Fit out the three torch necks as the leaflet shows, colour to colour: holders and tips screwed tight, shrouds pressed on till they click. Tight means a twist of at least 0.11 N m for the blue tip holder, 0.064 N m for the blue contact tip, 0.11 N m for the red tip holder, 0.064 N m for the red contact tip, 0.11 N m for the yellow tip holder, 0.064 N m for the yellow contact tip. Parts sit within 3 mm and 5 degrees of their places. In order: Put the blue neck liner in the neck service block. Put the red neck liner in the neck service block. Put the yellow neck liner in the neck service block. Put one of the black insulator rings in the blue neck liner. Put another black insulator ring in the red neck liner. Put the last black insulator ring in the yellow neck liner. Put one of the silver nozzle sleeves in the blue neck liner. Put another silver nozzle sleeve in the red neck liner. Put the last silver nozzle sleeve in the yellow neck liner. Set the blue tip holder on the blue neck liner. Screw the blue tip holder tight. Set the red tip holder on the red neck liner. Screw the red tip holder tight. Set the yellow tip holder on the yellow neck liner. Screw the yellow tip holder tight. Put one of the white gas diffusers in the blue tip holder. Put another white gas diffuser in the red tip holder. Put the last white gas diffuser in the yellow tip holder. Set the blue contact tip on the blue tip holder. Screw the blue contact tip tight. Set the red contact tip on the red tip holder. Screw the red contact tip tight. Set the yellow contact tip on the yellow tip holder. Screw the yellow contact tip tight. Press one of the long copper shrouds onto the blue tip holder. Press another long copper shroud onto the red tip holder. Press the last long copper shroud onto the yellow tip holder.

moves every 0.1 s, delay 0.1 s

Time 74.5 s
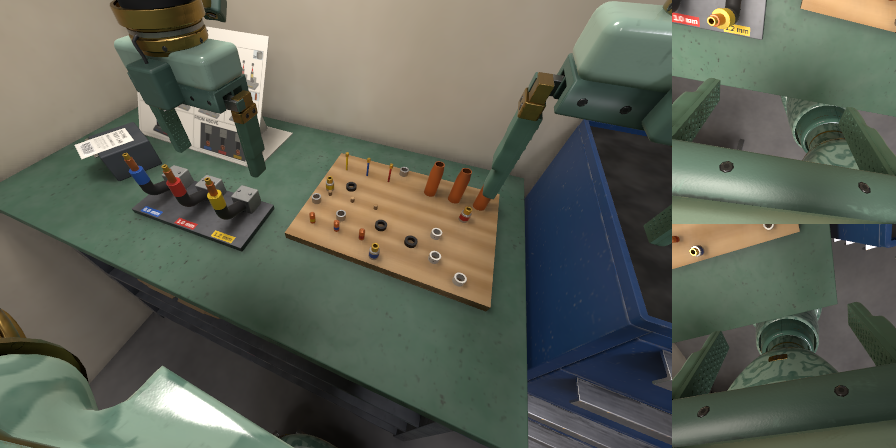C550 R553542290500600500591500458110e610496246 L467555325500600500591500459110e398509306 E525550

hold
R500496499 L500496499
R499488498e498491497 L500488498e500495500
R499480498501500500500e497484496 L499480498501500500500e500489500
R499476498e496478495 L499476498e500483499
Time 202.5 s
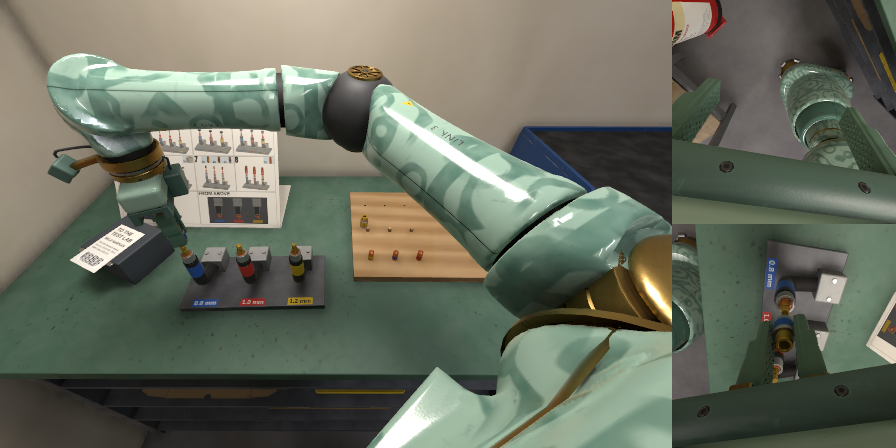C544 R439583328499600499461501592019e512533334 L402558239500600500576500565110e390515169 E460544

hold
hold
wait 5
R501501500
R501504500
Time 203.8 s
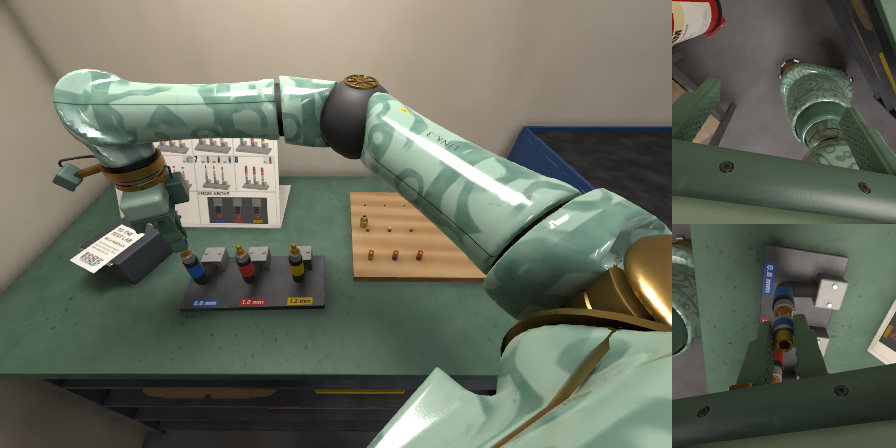C544 R439586328499600499462500592019e512535334 L402558239500600500576500565110e390515169 E460544

R501503499
R501501500
hold
R500500500
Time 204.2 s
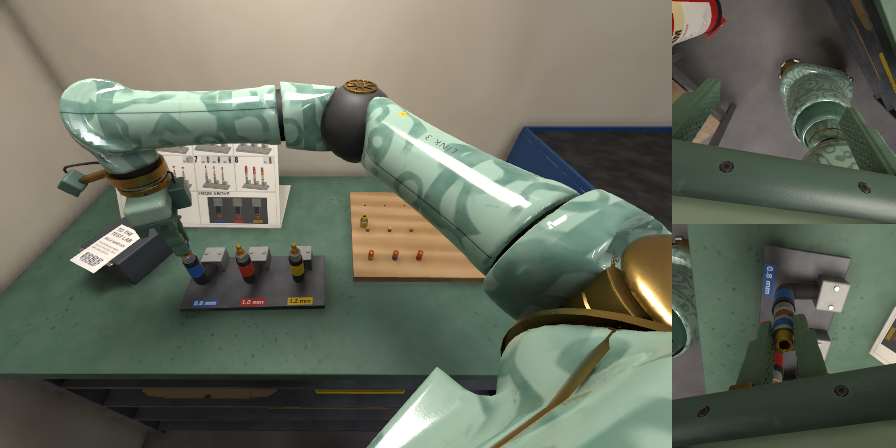C544 R439588328499600499462500592019e512537334 L402558239500600500576500565110e390515169 E460544

R500501499
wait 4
R500500499
R500498499
hold
R500499500
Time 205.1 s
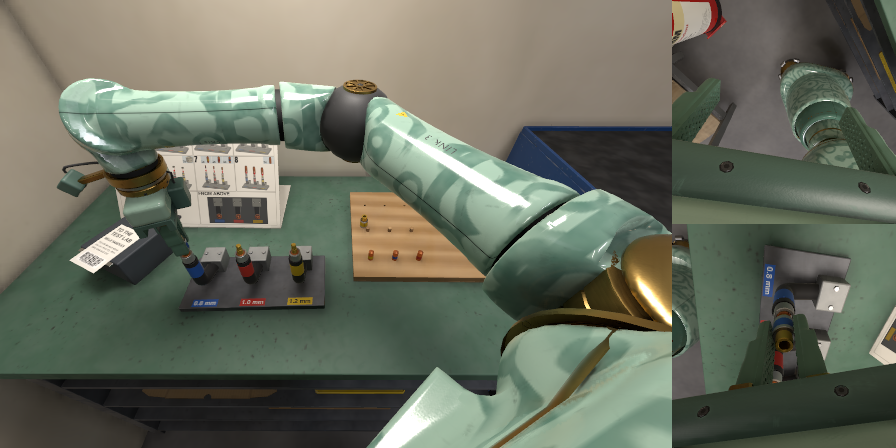C544 R439588328499600499462500592019e512537334 L402558239500600500576500565110e390515169 E460544

hold
hold
R501500499
R501501499
hold
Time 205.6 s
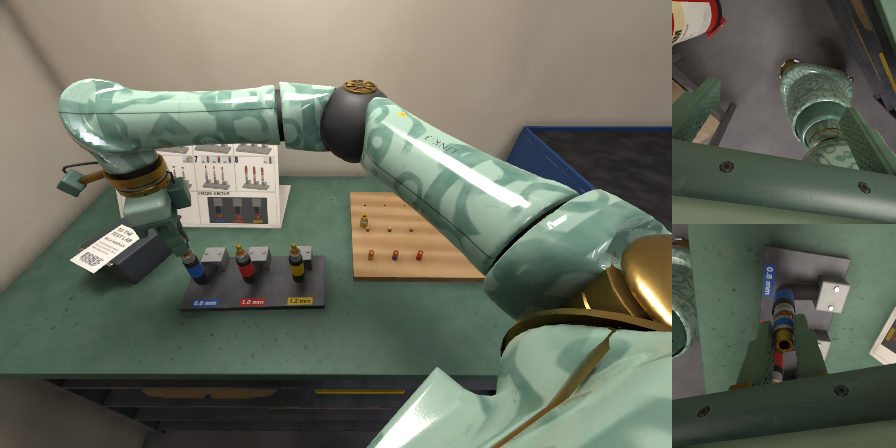C544 R439588328499600499462500592019e512537334 L402558239500600500576500565110e390515169 E460544

R500501500
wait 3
R500500500
R500498500
hold
R500499500
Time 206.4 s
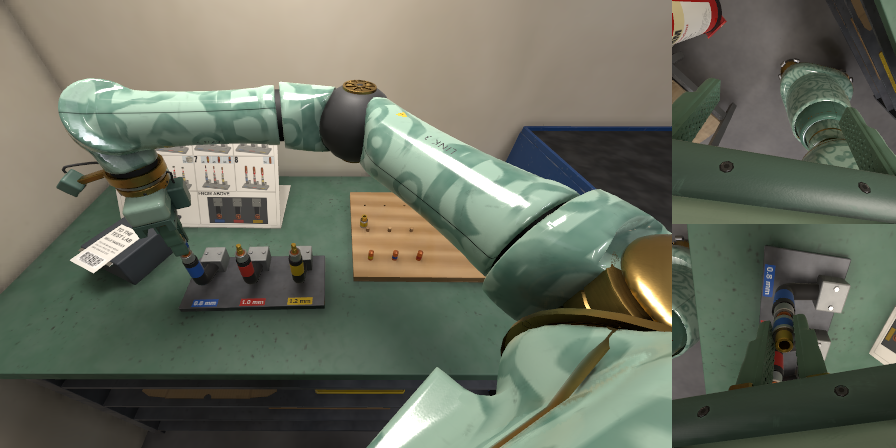C544 R438588328499600499462500592019e511537334 L402558239500600500576500565110e389515169 E460544

R501500500
hold
R501500500
hold
R500501499
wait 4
R500500499
R500498499
hold
R501499500
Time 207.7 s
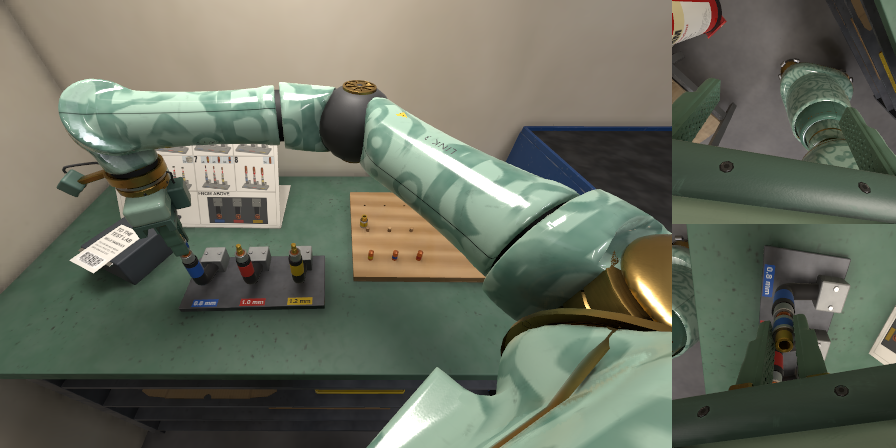C544 R438588328499600499462500592019e511537334 L402558239500600500576500565110e389515169 E460544

R501500500
hold
R500500500
hold
R501501499
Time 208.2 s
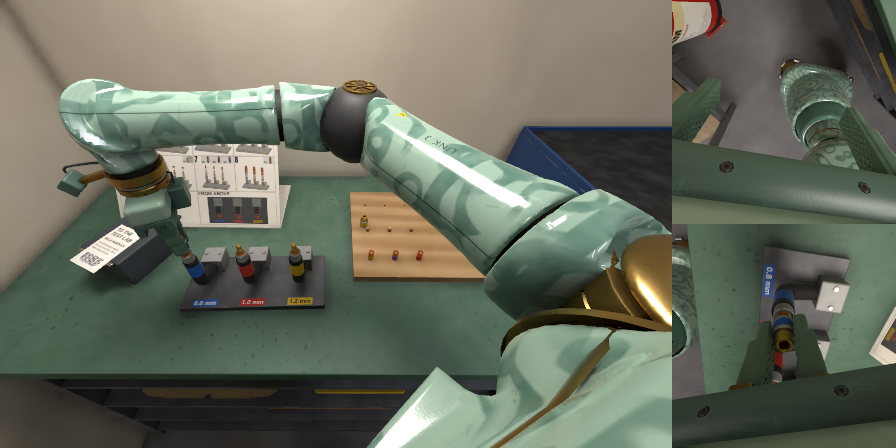C544 R438588328499600499462500592019e511537334 L402558239500600500576500565110e390515169 E460544

hold
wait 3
R500500499
R500498499
hold
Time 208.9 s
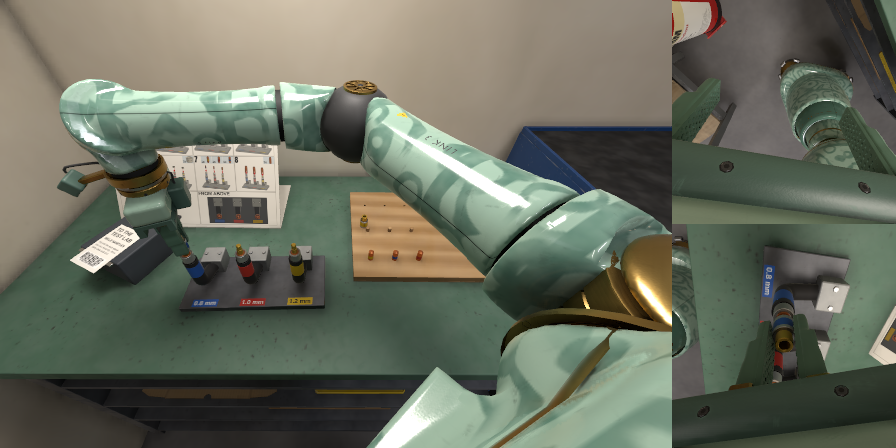C544 R438588328499600499462500592019e511537334 L402558239500600500576500565110e389515169 E460544

R501499500
hold
hold
R500500500
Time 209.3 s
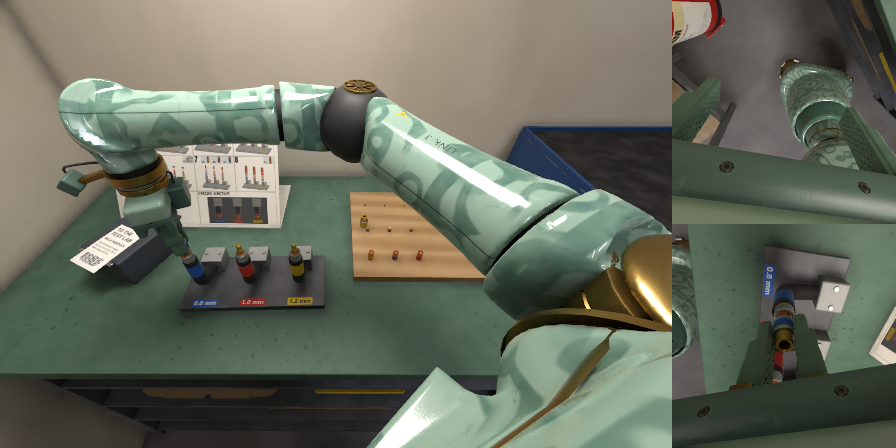C544 R438588328499600499462500592019e511537334 L402558239500600500576500565110e390515169 E460544

R500501500
hold
R500501499
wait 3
R500500499
R501497500
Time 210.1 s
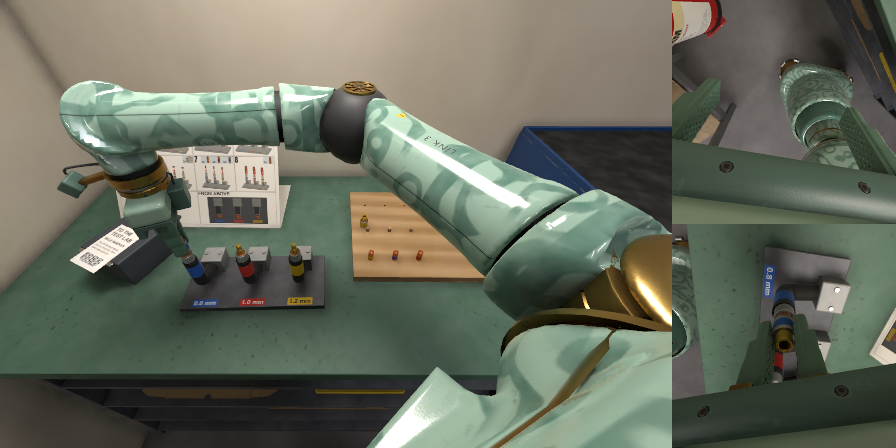C544 R438588328499600499462500592019e511537334 L402558239500600500576500565110e390515169 E460544

hold
hold
R500500500
hold
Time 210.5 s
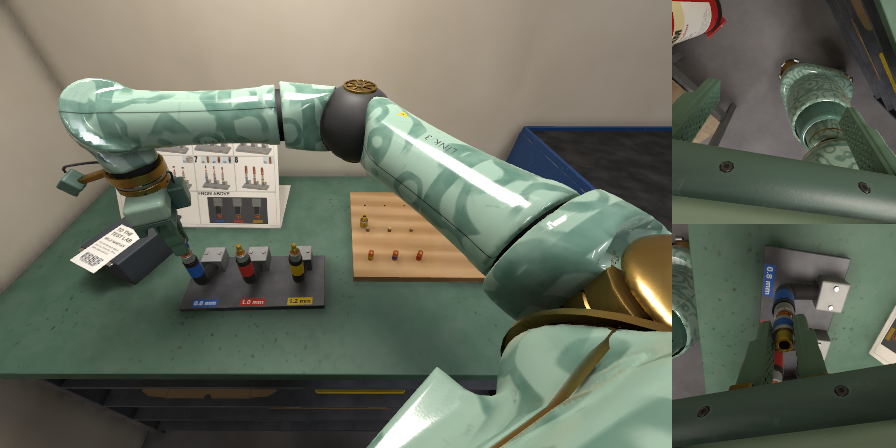C544 R438588328499600499462500592019e511537334 L402558239500600500576500565110e389515169 E460544

R500500499
R500500499
R501501499
R501501500
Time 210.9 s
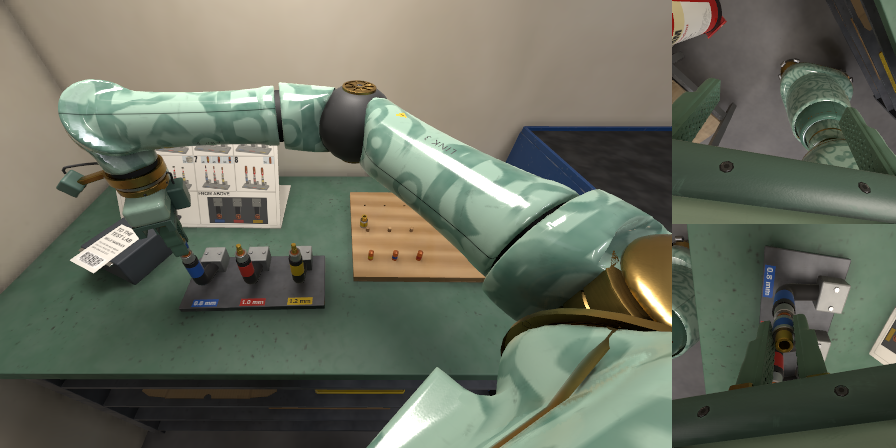C544 R438588328499600499462500592019e511537334 L402558239500600500576500565110e389515169 E460544

hold
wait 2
R500501499
R500502499
R500502500
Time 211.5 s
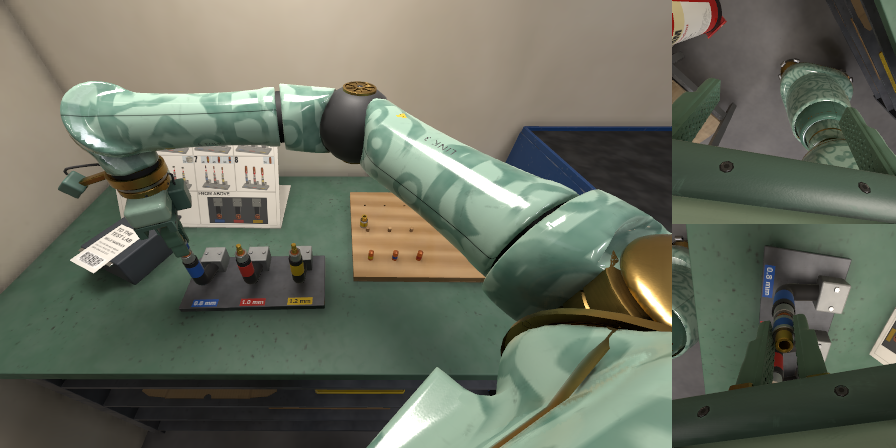C544 R438589328499600499462500592019e511537334 L402558239500600500576500565110e390515169 E460544

R500502500500503500500
R500501500500520501500
R501501500500539501500
R501501500500548500500
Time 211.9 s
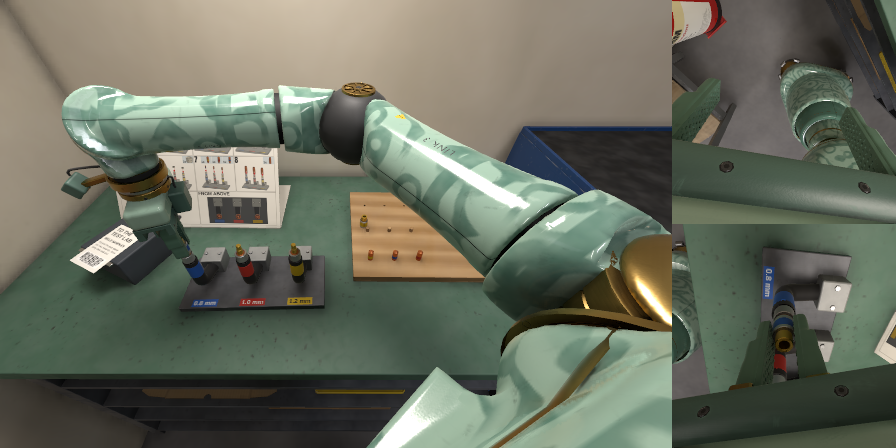C544 R438589328499600499472500596019e511537334 L402558239500600500576500565110e389515169 E460544

R501501500500550500500
R501501500500551500500
R501501500500551500500
R501501499500550500500
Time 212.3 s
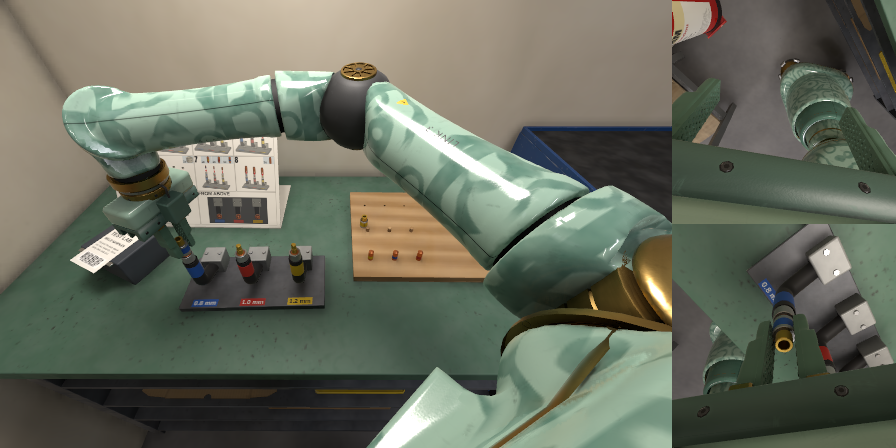C544 R438589328498600500542501591019e511531334 L402558239500600500576500565110e389515169 E460544

R501501499500551500500
R501501499500551500500
R501500499500551500500
R501500499500550500500
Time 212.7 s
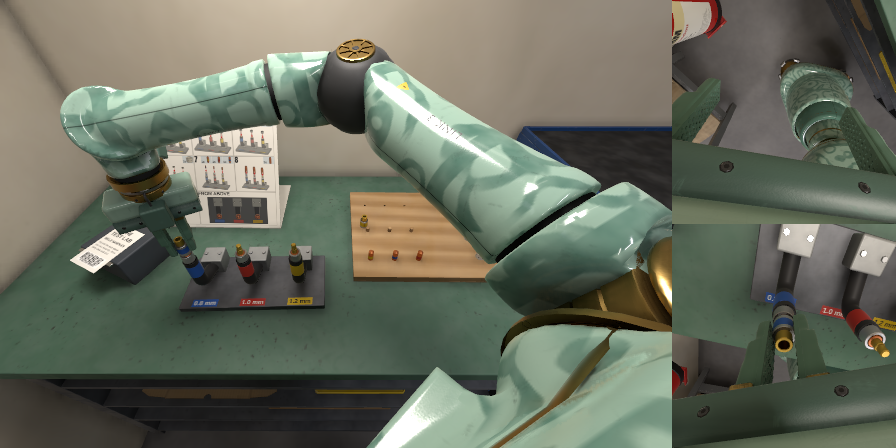C544 R438589328499600500588501547019e511526332 L402558239500600500576500565110e389515169 E460544

R501500499499551500500
R501500499499550500500
R501500499500548500500
R501500500500530500500
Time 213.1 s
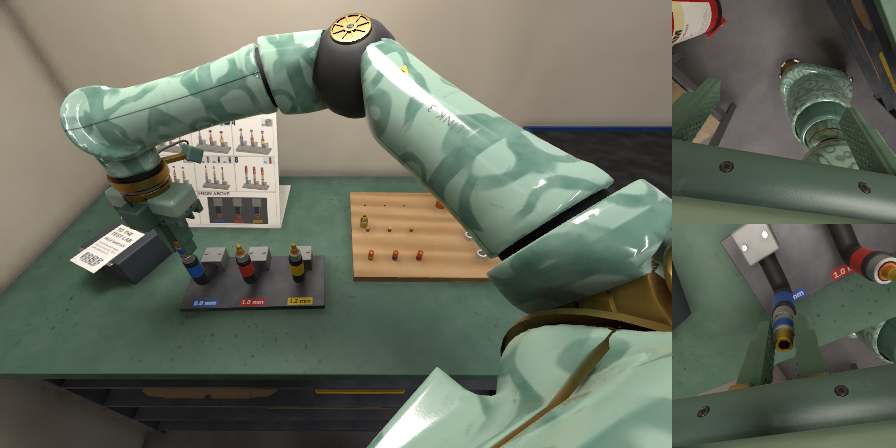C544 R438589328499600499597501476019e510520330 L402558239500600500576500565110e390515169 E460544

R501500500500512500500
hold
hold
R501500500500477500510
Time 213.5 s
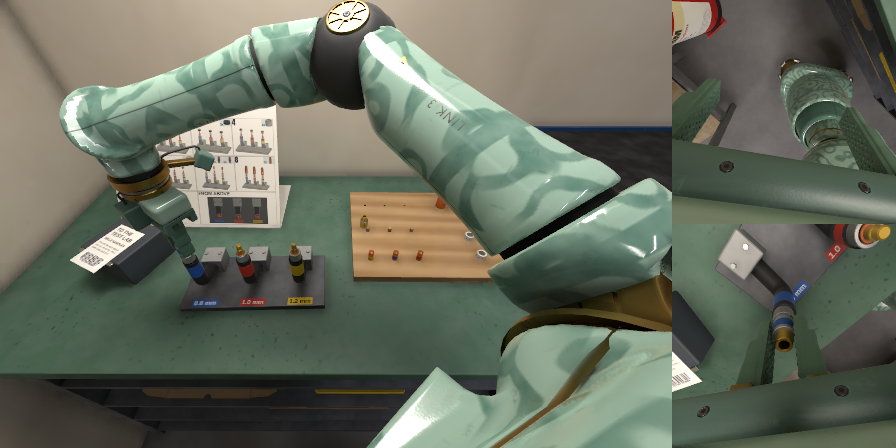C544 R438589328498600499582501443019e510518329 L402558239500600500576500565110e390515169 E460544

R501500499500455500509
R501500499500445500500e501512505
R500500500500445500500
R500500500500445500500
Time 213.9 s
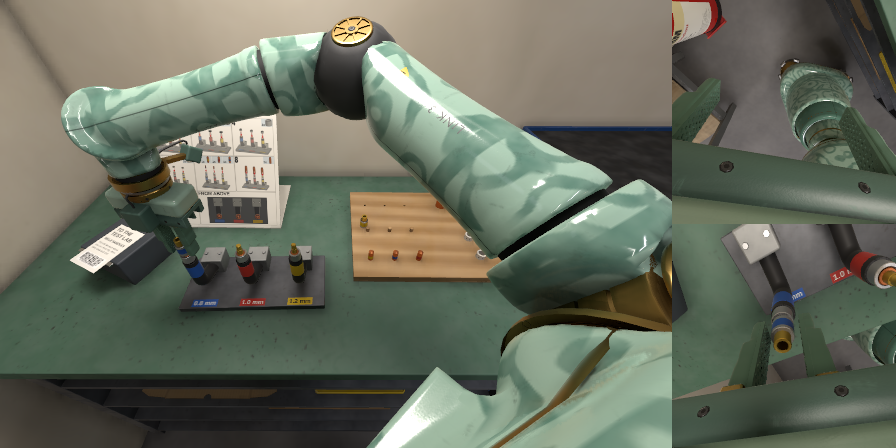C544 R438590328499600499598501480028e511522331 L402558239500600500576500565110e389515169 E460544

R500500500500445500500
R500500500501445500500
R500499499501445500500
R500499499500445500500
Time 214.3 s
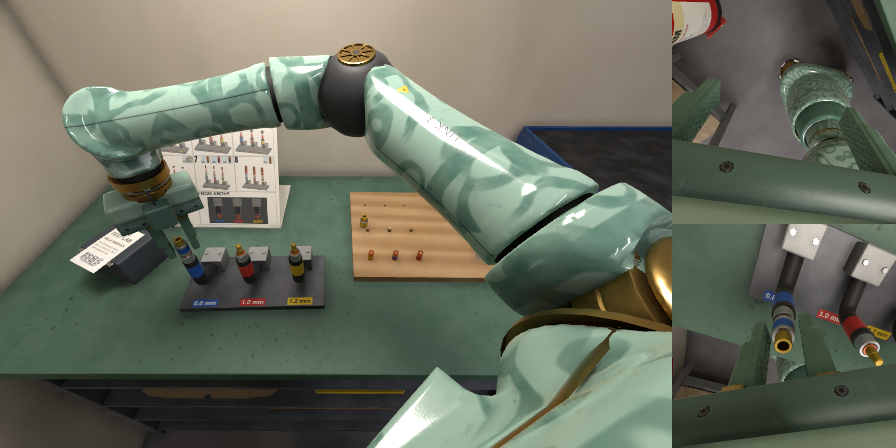C544 R438590328499600499577501564028e511528333 L402558239500600500576500565110e389515169 E460544

R500500500500445500500
R500500500500445500500
R501500499500445500500
R501500500500445500500
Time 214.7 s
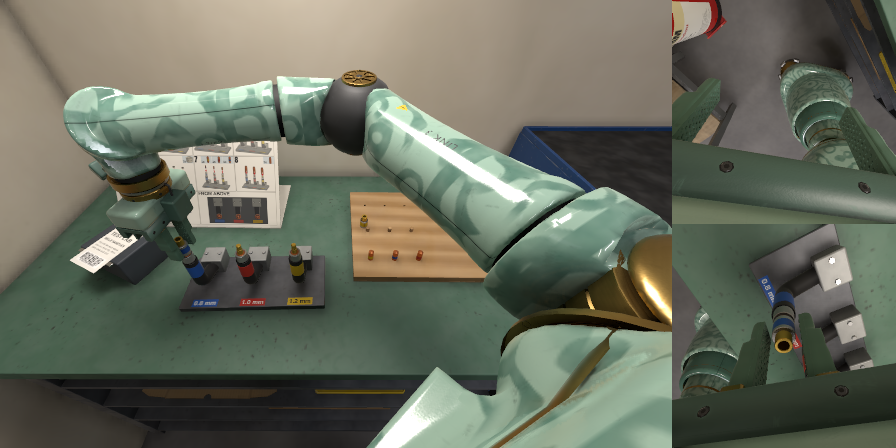C544 R438590328498600499508501600028e512535334 L402558239500600500576500565110e389515169 E460544

R500500500501445500500
R500499499501445500500
R500499499500445500500
R500500499500445500500
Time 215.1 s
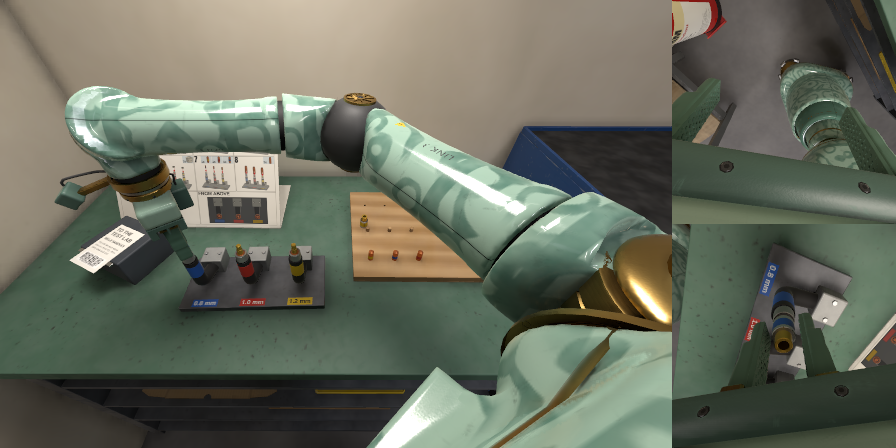C544 R438590328498600499434500575028e511541334 L402558239500600500576500565110e390515169 E460544

R500500500501446500500
R500500500501446500500
R500500499500445500500
R500499499500445500500
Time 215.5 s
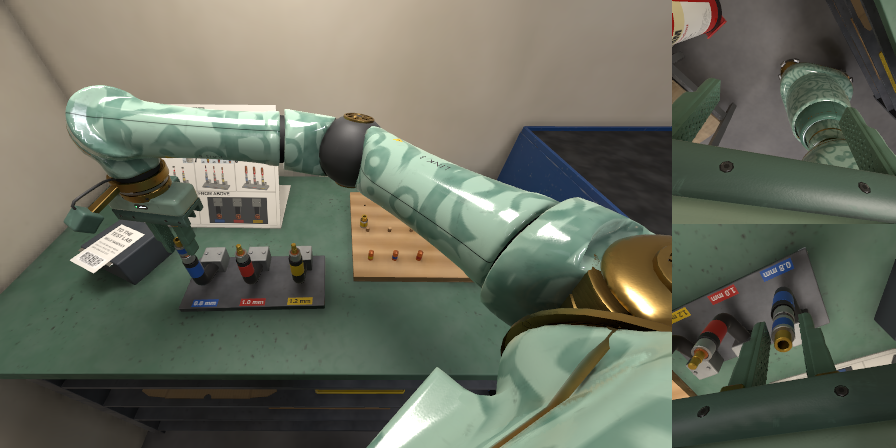C544 R438590328499600499401499515028e511547333 L402558239500600500576500565110e389515169 E460544

R500499500501445500500
R501500500501445500500
R501500500500445500500
R500499499500446500500
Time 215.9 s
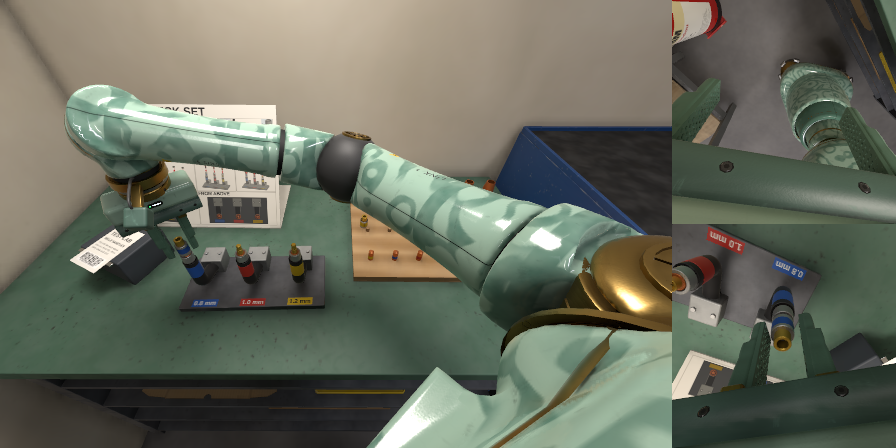C544 R438590328499600499427499432028e510552332 L402558239500600500576500565110e390515169 E460544

R500499499500446500500
R500500500501445500500
R501500500501445500500e499505498
R500500499501445500500
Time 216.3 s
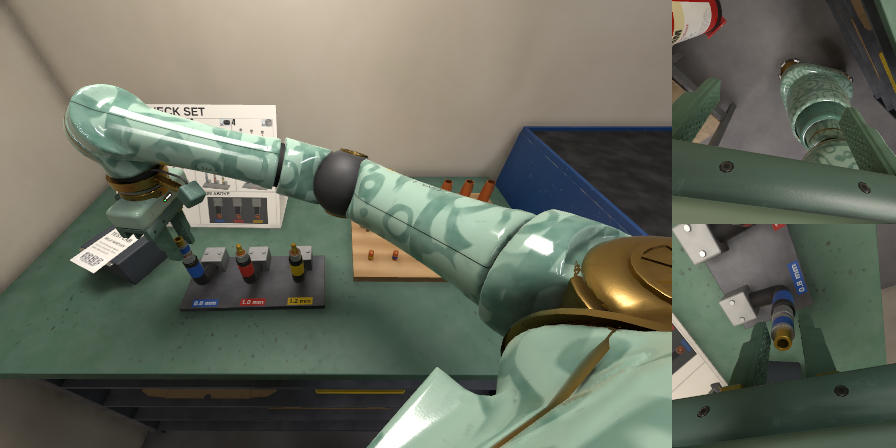C544 R438590328499600499487499401028e508557330 L402558239500600500576500565110e390515169 E460544

R500499500500449500500
R500500499500465499500
R501499500500488500472
R501500500500518500500
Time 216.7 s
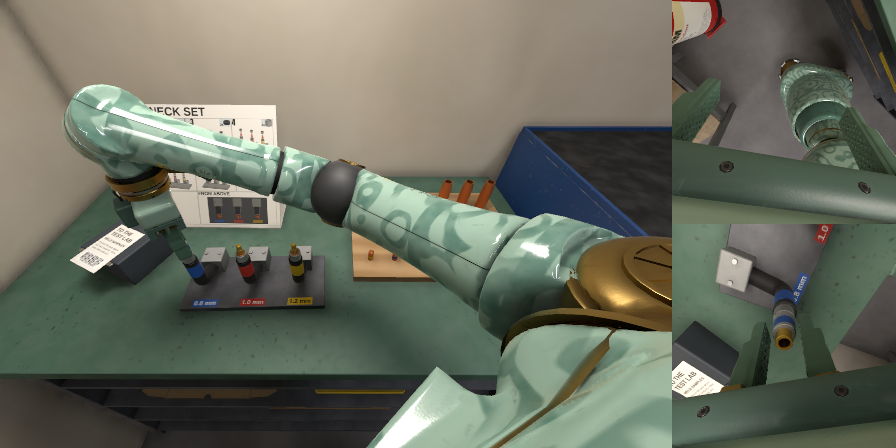C544 R438590328499600499561500421028e507560328 L402558239500600500576500565110e389515169 E460544

R501500501500542500500
R501500500500553500500
R501500500500556500500
R501500500500557500500
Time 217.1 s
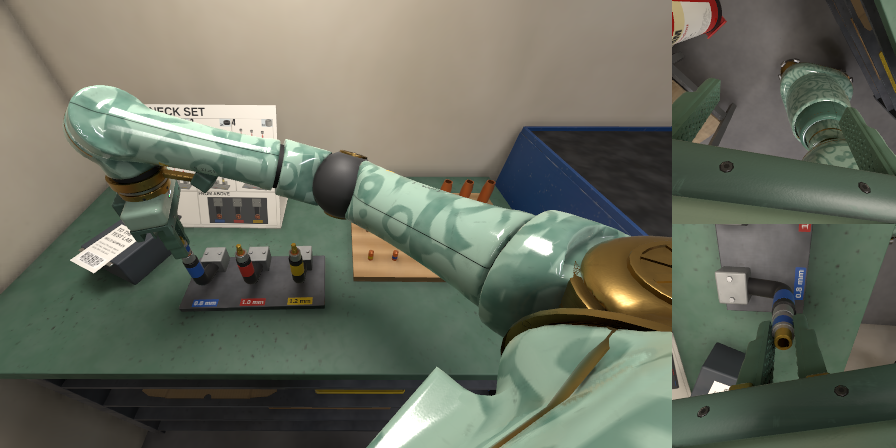C544 R438590328499600499530500405018e508556330 L402558239500600500576500565110e389515169 E460544

R501500499500557500500
R502500499500556500500
R501500499499556500500
R501500498499556500500
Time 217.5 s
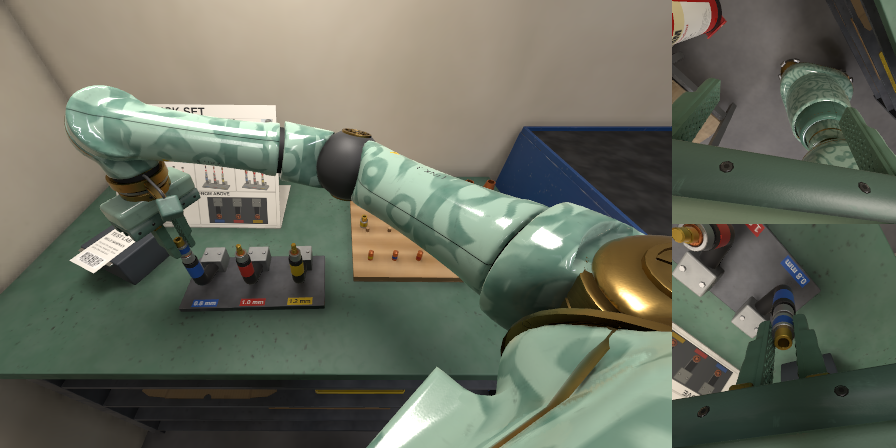C544 R438590328499600500443499418018e510550333 L402558239500600500576500565110e390515169 E460544

R501500498500556500500
R501500498500556500500
R501500498499556500500
R501500498499556500500
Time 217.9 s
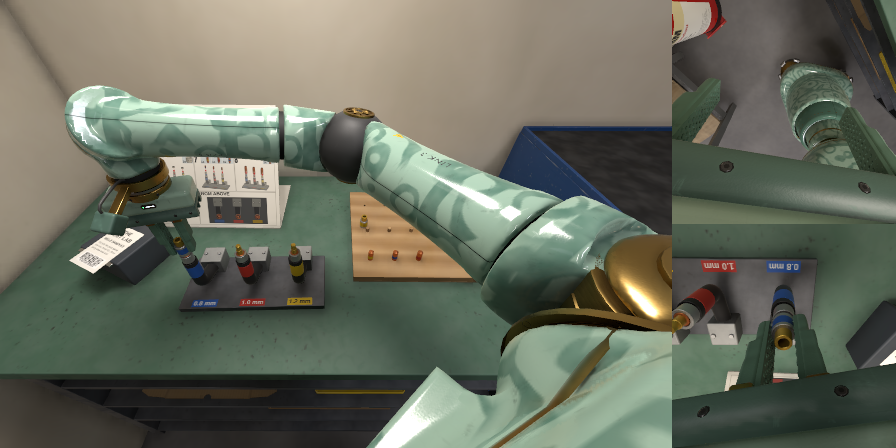C544 R438590328499600500403499474018e511544334 L402558239500600500576500565110e389515169 E460544

R500500498499556500500
R500500498499555500500
R500500498500556500500
R499500498500556500500
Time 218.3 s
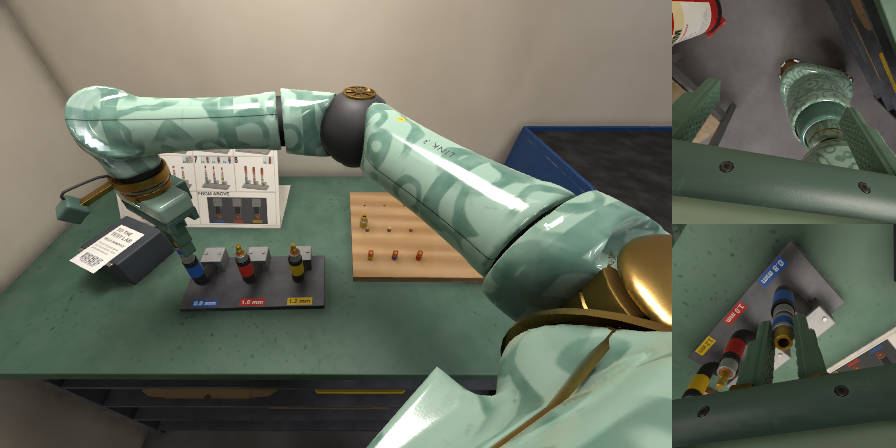C544 R438590328499600499420499559018e511538334 L402558239500600500576500565110e389515169 E460544

R499500498500556500500
R499500499500556501500
R499500499500556501500
R499500499500556501500
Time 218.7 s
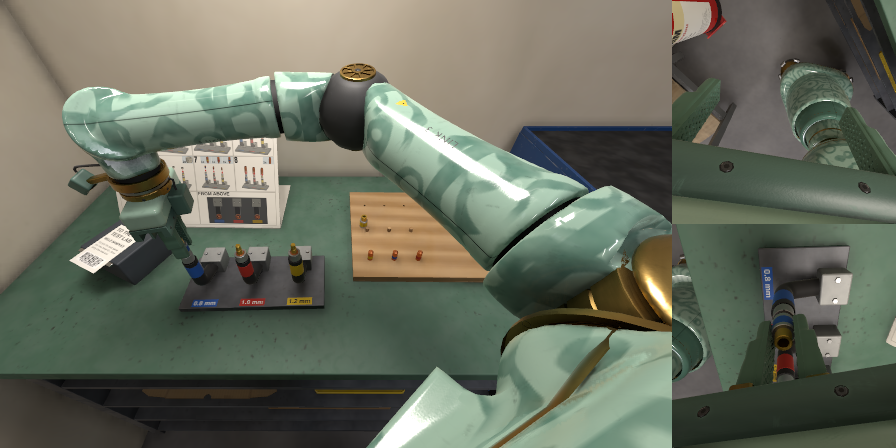C544 R438590328499600499477500597018e511532334 L402558239500600500576500565110e389515169 E460544

R499500500500556500500
R499500500500556500500
R499500500500556500500
R500500501500555500500
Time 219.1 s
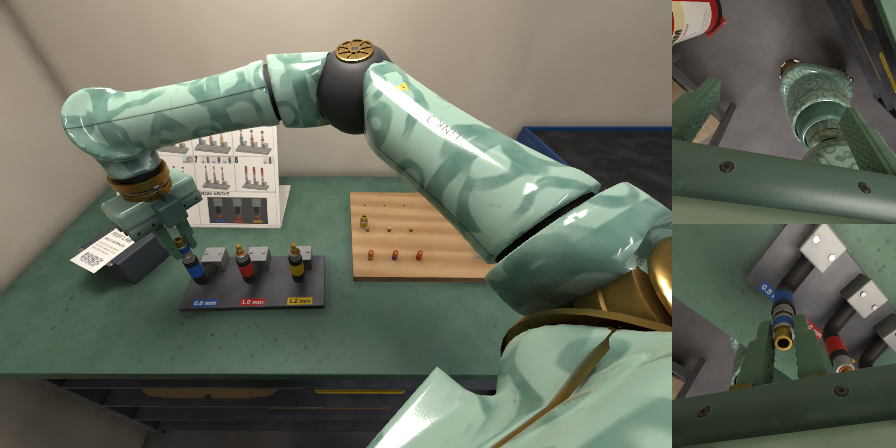C544 R438590328499600499554501584018e511526332 L402558239500600500576500565110e389515169 E460544

R500500501501556500500e498482493
R500500501501556500500
R500500501501555500500e498490495
R501500501500556500500
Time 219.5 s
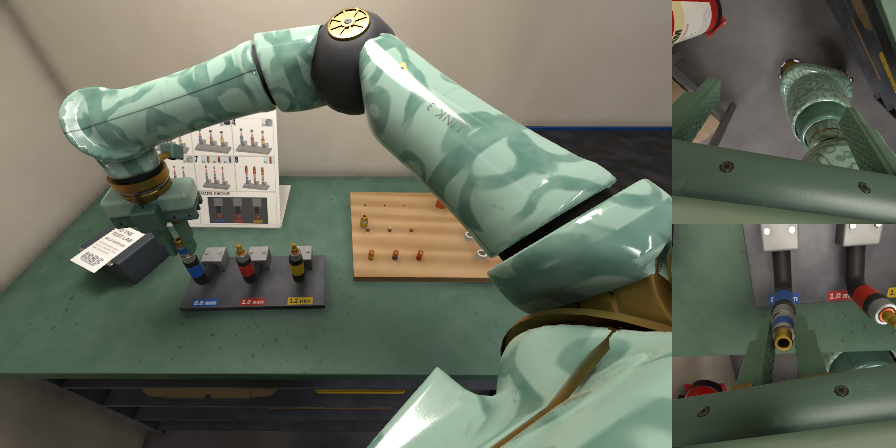C544 R438590328499600499600501510018e510519330 L402557239500600500576500565110e389515169 E460544

R501500501500552500500
R502500501501533500500
R502500501501513499500
hold
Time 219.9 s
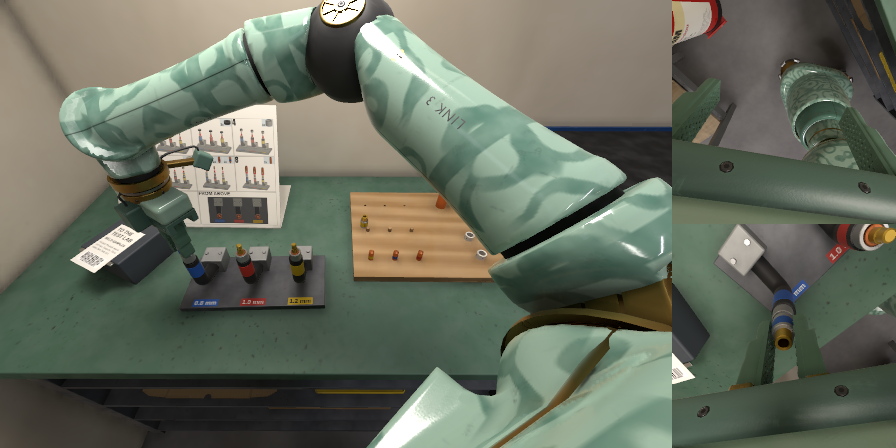C544 R438590328498600499585501447018e509516328 L402558239500600500576500565110e390515169 E460544

hold
R501499500500500500500
hold
hold
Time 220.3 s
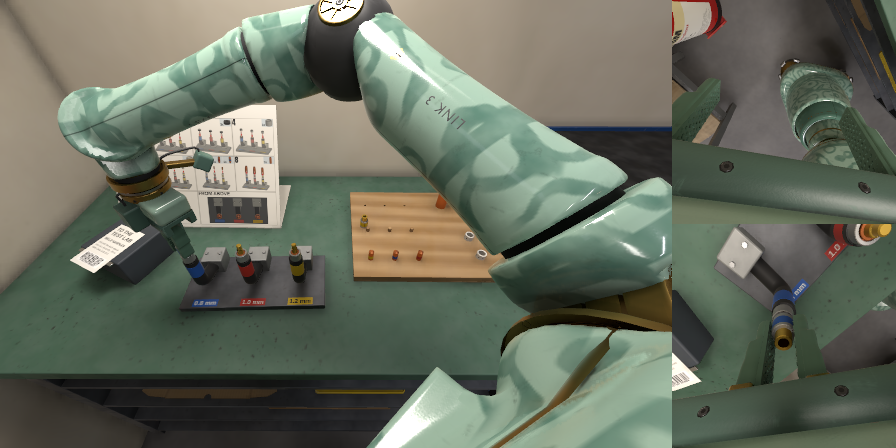C544 R438590328499600499582501442018e509515328 L402558239500600500576500565110e390515169 E460544

hold
R501499500500500500500
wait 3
R501499500500496500510
R501500500500477500509
R502500501500457500500
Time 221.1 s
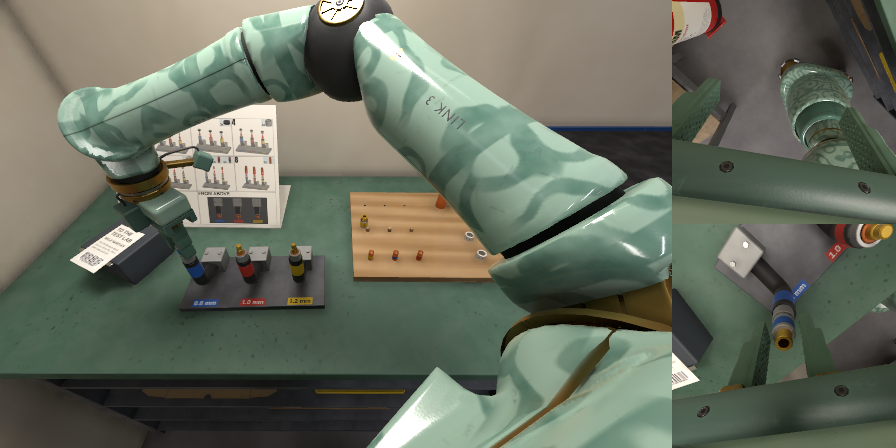C544 R438590328499600499585501447028e509515328 L402558239500600500576500565110e390515169 E460544

R501501501500447500500
R500500500500446500500
R500500499500446500500
R500499499500446500500
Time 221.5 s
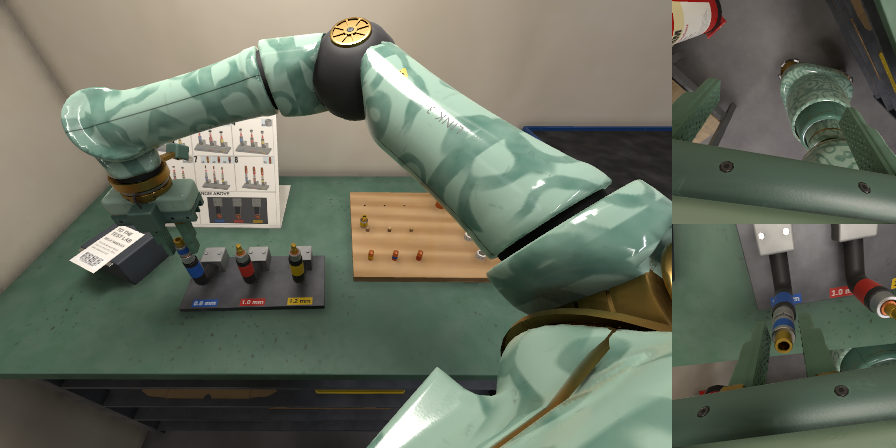C544 R438590328499600499598501519027e510522331 L402558239500600500576500565110e390515169 E460544

R501500500500445500500
R501500500501445500500
R500500499500446500500
R500500499500446500500e500511502
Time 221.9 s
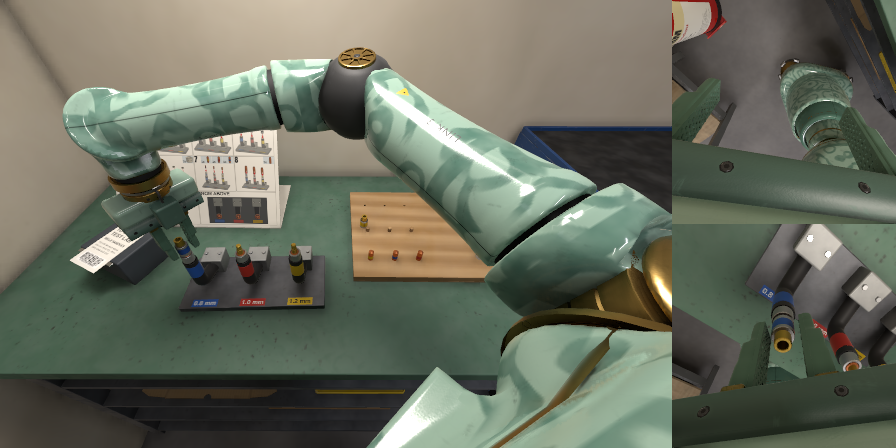C544 R438590328499600499555501583027e511528333 L402558239500600500576500565110e389515169 E460544

R500500500500446500500
R500499500500445500500
R500499500500445500500
R501500499501445500500
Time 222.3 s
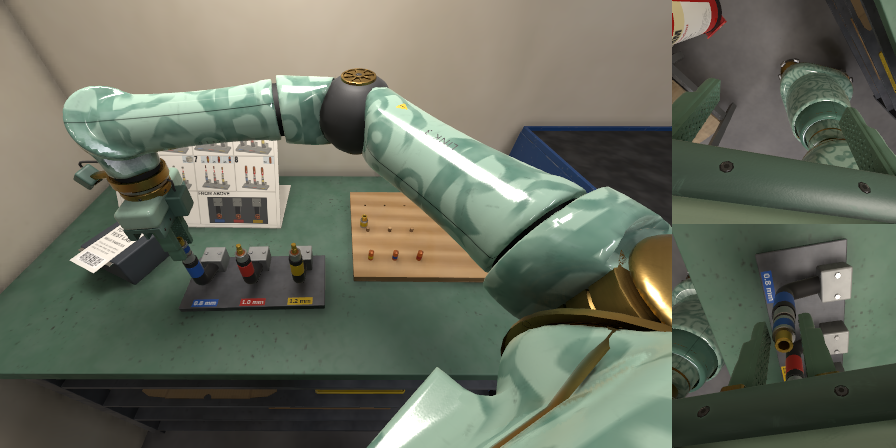C544 R438590328499600499480501598027e511534334 L402557239500600500576500565110e390515169 E460544

R501500499501446500500
R500500500500446500500
R500500500500445500500
R500500499500445500500
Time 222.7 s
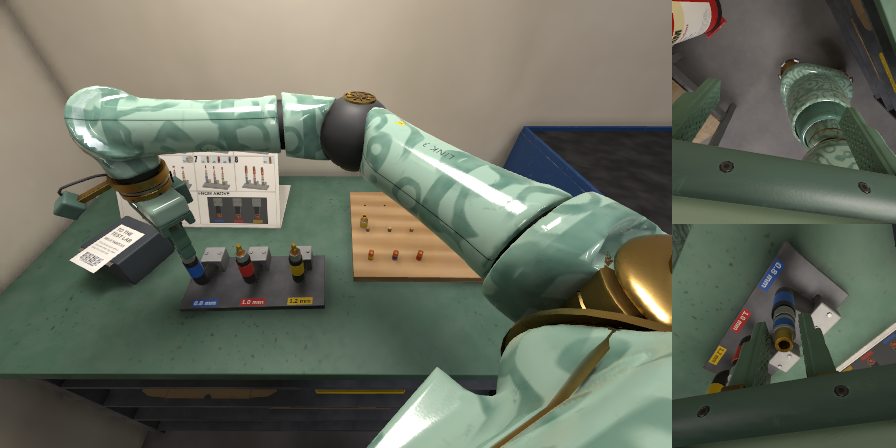C544 R438590328499600499416500555027e511540334 L402557239500600500576500565110e389515169 E460544

R500499499500446500500
R500499500500446500500
R500500500501445500500
R500500499501445500500
